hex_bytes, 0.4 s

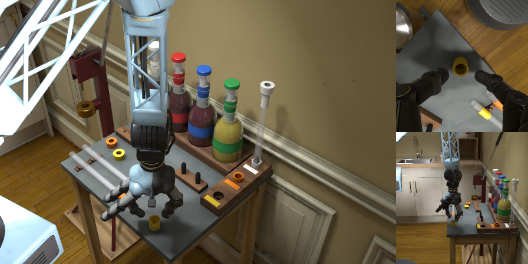R -107 866 722, -4 100 1, -100 -4 -2, 43, tips 0 -34 175, 30 123 159, 0 32 178, -30 124 158. Camera 935, 1 63 77, 100 -1 0

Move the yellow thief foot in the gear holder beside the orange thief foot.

8007FB850800800800B7A800800800800800800800800800800800800
